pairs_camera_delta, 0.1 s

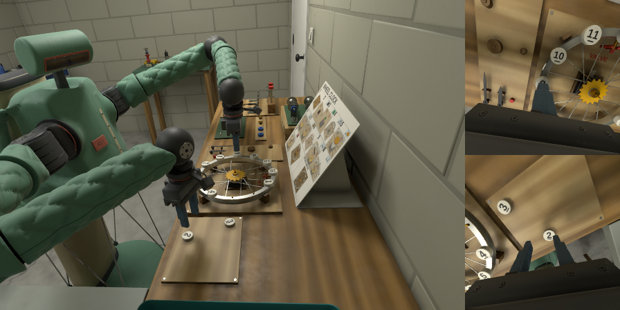R -112 161 752, 9 87 48, -38 48 -79, 42. L 15 -27 1046, 9 87 48, -8 49 -87, 0. Base. Camera 559, -8 -87 -48

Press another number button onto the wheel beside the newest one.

R: position x=-10 y=+24 z=+3 rotation rx=-0.1 ry=-0.2 rz=+0.2 | L: position x=+0 y=+0 z=+0 rotation rx=+0.0 ry=+0.0 rz=+0.1 | base forward=+0 left=+0 turn_left=+0.0
